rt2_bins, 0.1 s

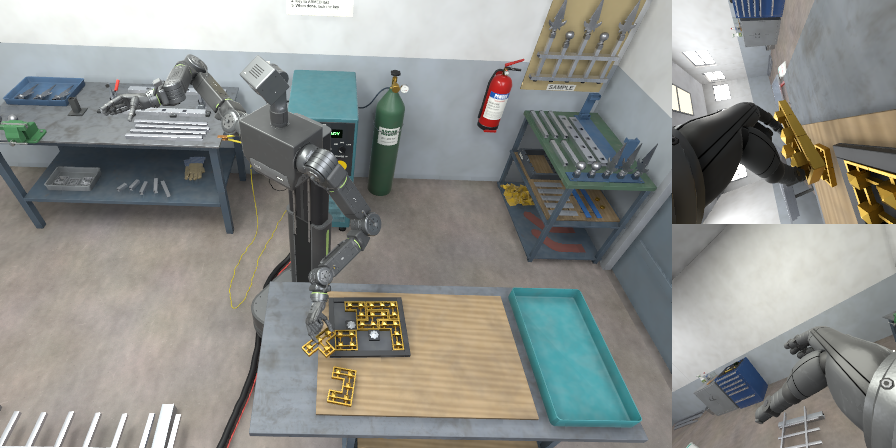R 441 -358 672, 94 24 -24, 28 -95 13, 81, tips 13 -10 103, 18 89 104, 3 90 105, -11 90 102, -24 88 86. L 407 487 113, 16 77 -62, -98 20 0, 36, tips 12 -6 105, 13 -70 106, 5 -38 52, -8 -36 47, -18 -35 42. Base. Camera 1022 941 1446, -58 -40 -71, -60 80 4

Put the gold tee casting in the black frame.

0 128 128 128 128 128 128 0 128 128 128 128 128 128 128 128 128 128 128 128 128 128 128 114 124 126 128 128 146 190 128 128 128 128 128 128 128 128 128 128 128 128 128 128 128 128 128 128
